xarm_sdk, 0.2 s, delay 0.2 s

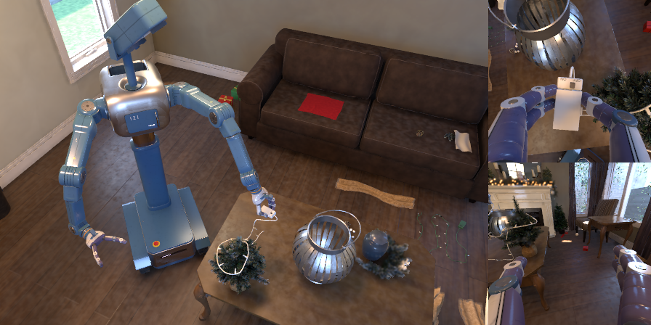R 570 -297 805, 81 56 -16, 57 -82 3, 126, tips 0 -75 146, 12 74 147, -12 74 147. L 685 473 902, 31 33 -89, 53 -84 -13, 31, tips 0 23 145, 12 -25 146, -12 -27 146. Camera 1674 -82 2342, -66 28 -70, 37 93 2
right.set_servo_cartesian([570.1, -297.2, 805.0, 169.8, -80.8, 45.0])
right.set_gripper_position(850)
right.move_thumb(0.0, -74.9, 145.6)
right.move_index(11.5, 73.6, 146.7)
right.move_middle(-11.5, 73.6, 146.7)
left.set_servo_cartesian([684.9, 472.6, 901.7, -171.5, -25.8, 28.5])
left.set_gripper_position(210)
left.move_thumb(0.0, 22.7, 145.3)
left.move_index(11.5, -24.7, 145.9)
left.move_middle(-11.5, -26.5, 145.6)

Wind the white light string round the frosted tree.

right.set_servo_cartesian([569.9, -297.0, 805.2, 169.2, -80.8, 45.6])
left.set_servo_cartesian([661.1, 490.6, 886.0, -178.8, -20.3, 38.8])
left.set_gripper_position(109)
left.move_thumb(0.0, 3.0, 137.9)
left.move_index(11.5, -2.3, 137.3)
left.move_middle(-11.5, -16.5, 142.8)
